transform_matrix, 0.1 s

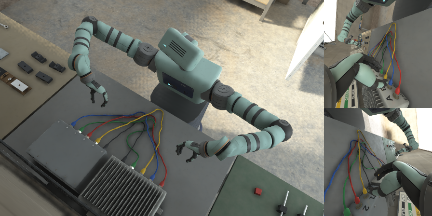R 478 -240 184, 42 11 -90, -25 97 0, 34, tips 13 16 105, 20 63 105, 5 62 105. L 478 224 185, 43 -11 -90, 25 97 0, 34, tips 13 -16 104, 20 -63 105, 5 -63 105. Base. Camera 877 270 1141, -49 -22 -85, -54 84 9
right matrix: -0.871 -0.247 0.424 0.478 -0.222 0.969 0.108 -0.240 -0.438 0.000 -0.899 0.184; gripper: 0.034; thumb: 0.013 0.016 0.105; index: 0.020 0.063 0.105; middle: 0.005 0.062 0.105
left matrix: -0.870 0.246 0.428 0.478 0.219 0.969 -0.113 0.224 -0.442 -0.005 -0.897 0.185; gripper: 0.034; thumb: 0.013 -0.016 0.104; index: 0.020 -0.063 0.105; middle: 0.005 -0.063 0.105
base: 0.000 0.000 0.000

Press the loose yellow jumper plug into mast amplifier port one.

right matrix: -0.872 -0.247 0.423 0.478 -0.222 0.969 0.109 -0.240 -0.437 0.001 -0.899 0.184
left matrix: -0.872 0.246 0.423 0.477 0.221 0.969 -0.109 0.232 -0.436 -0.002 -0.900 0.186; thumb: 0.014 -0.016 0.104
